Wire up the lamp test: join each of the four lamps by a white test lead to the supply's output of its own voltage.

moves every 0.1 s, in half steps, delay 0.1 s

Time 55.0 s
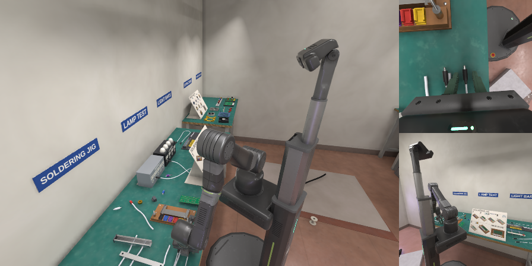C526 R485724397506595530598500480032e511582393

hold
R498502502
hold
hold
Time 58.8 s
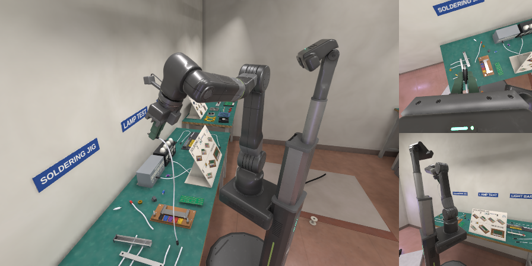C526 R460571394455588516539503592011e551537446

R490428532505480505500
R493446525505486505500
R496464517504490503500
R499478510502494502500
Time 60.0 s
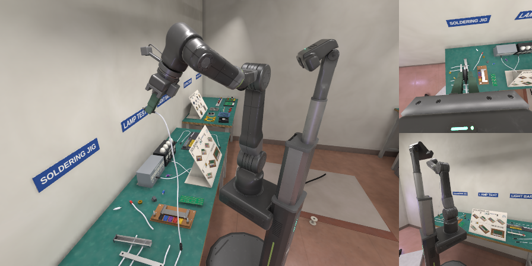C526 R458555400448585513524500597011e552536450

hold
R502500502
hold
hold
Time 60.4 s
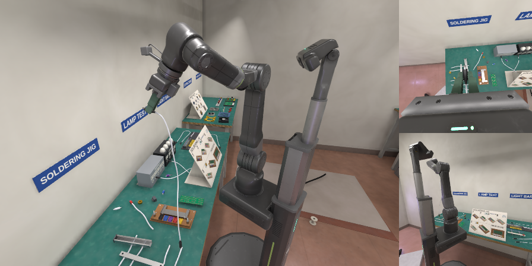C526 R458555400448585512523500597011e552536450

hold
hold
R494500519500500502500
R487500538500500504500
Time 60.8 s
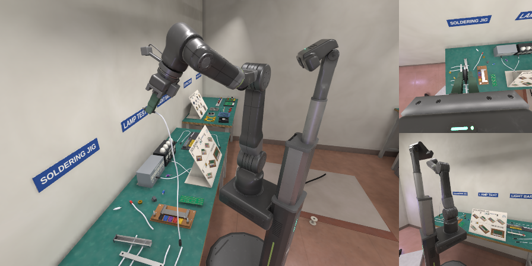C526 R458555400448585512523500597011e552536450

R479498561501500506500
R476498578501500508500
R470500595501500510500
R465500603503500512500
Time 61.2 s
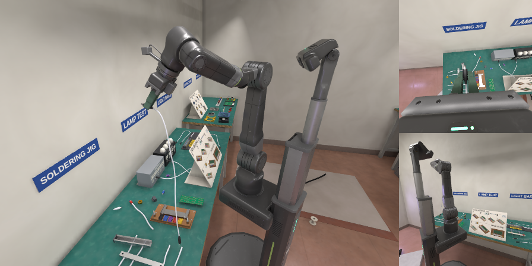C526 R453555414444582513523501597011e555535456

R463500607503500512500
R463500607503500512500
R463498609503500512500
R463498607503500512500
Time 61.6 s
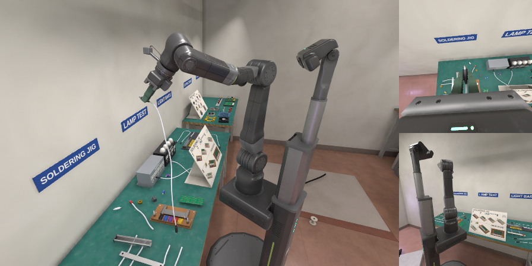C526 R444555436438577514523501597011e561535463

R463500607503502512500
R463500607503502512500
R465498609503500512500
R469500609503500510500
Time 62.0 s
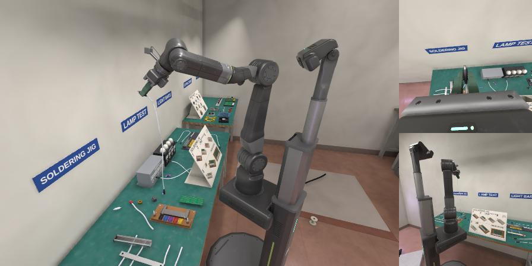C526 R436555459432571516523500597011e564535465

R473500608503500510500
R477500608503500508500
R481500609501500506500
R486502611501502506500
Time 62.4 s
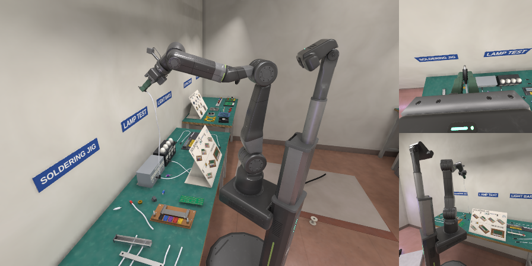C526 R430556485427566516522500597011e562535465

R492504610
R496502609502500504500
R498502611
R502504613
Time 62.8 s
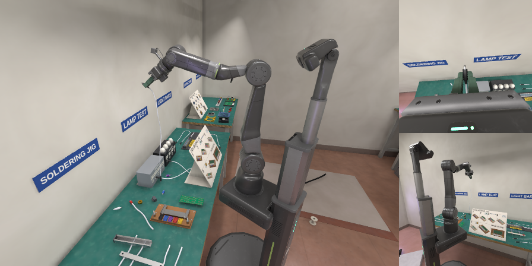C526 R428556506425564517522500597011e559535466

R506504612
R506502610
R506502610
R506504610
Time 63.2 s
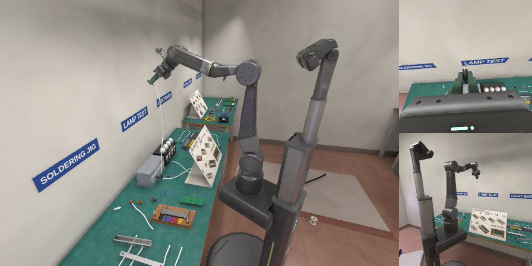C526 R429557530425564517522500597011e551536470

R508504610
R508502610
R506502610
R506504610
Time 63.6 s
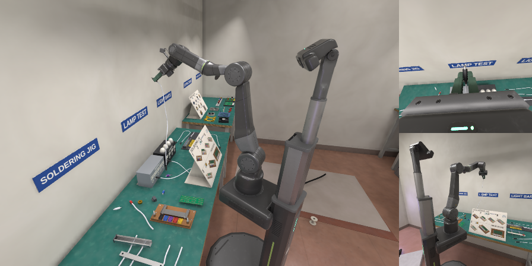C526 R430558554425564517522500597011e542538480

R506504610
R508502608
R507502602
R506502592
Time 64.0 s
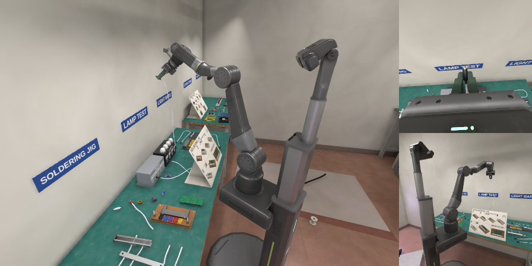C526 R431559578425564517523500597011e532544494

R505500570
R505500552
R504498532
R502498518
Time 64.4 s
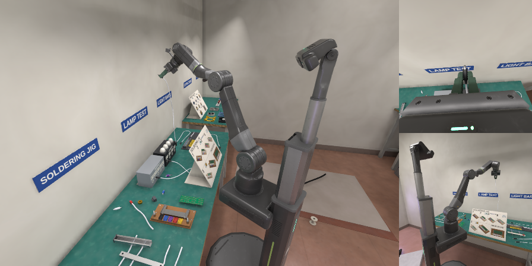C526 R431560592425564517523500597011e525551507

R501498508
R502500504
hold
R502498498
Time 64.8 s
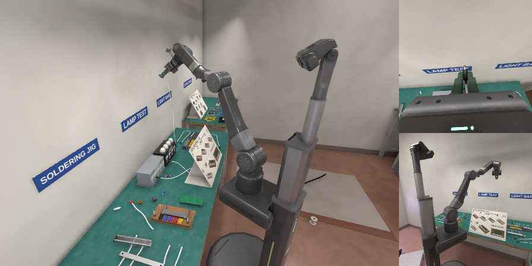C526 R431560595425564517523500597011e524553510

hold
hold
hold
hold
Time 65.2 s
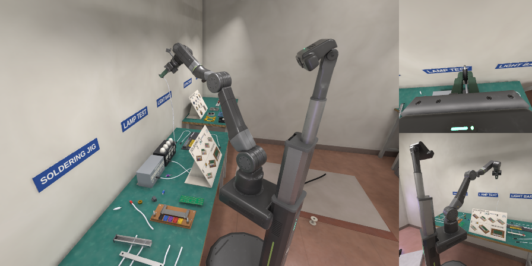C526 R431560595425564517523500597011e524553510

R503498496
R503498494
hold
R501498496
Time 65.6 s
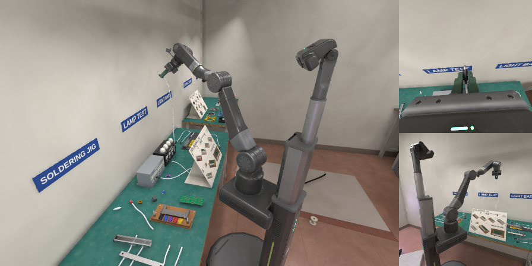C526 R432560594425564517523500597011e524553510

hold
hold
hold
hold
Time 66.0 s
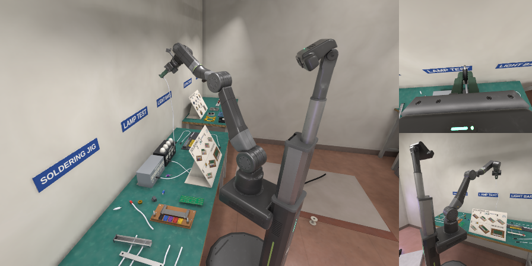C526 R432560594425564517523500597011e524553510

hold
hold
hold
hold
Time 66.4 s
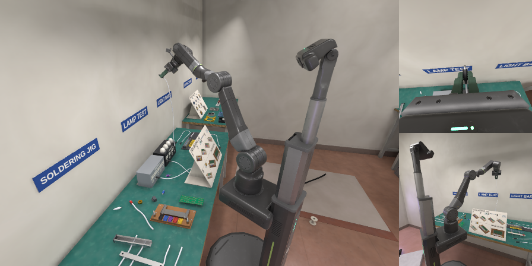C526 R432560594425564517523500597011e524553510

hold
hold
hold
hold
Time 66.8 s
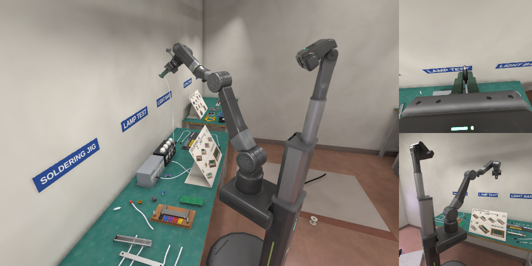C526 R432560594425564517523500597011e524553510

hold
hold
hold
hold
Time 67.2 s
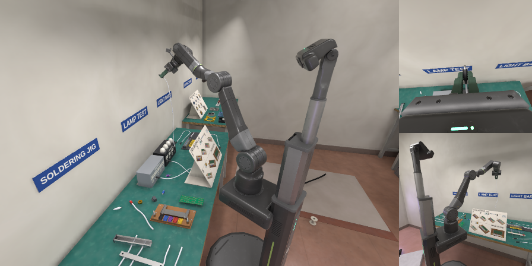C526 R432560594425564517523500597011e524553510

hold
hold
hold
hold
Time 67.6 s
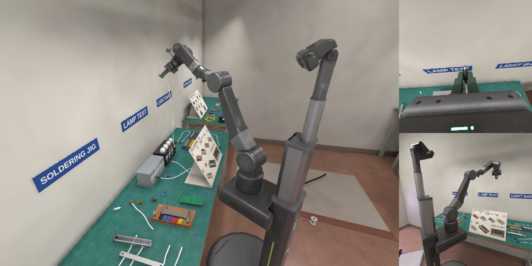C526 R432560594425564517523500597011e524553510

hold
hold
hold
hold
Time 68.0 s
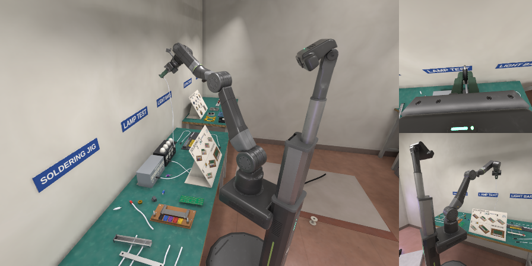C526 R432560594425564517523500597011e524553510

hold
hold
hold
hold
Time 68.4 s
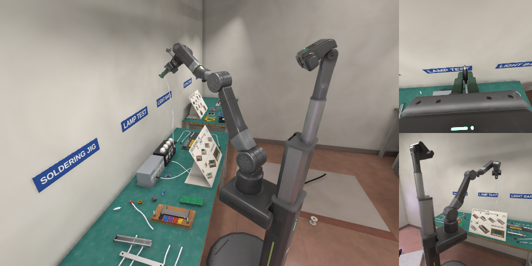C526 R432560594425564517523500597011e524553510

hold
hold
hold
hold
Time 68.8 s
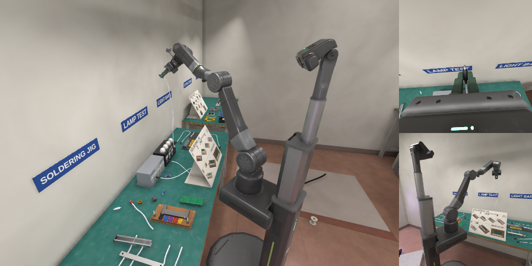C526 R432560594425564517523500597011e524553510

hold
hold
hold
R504516498500500498500
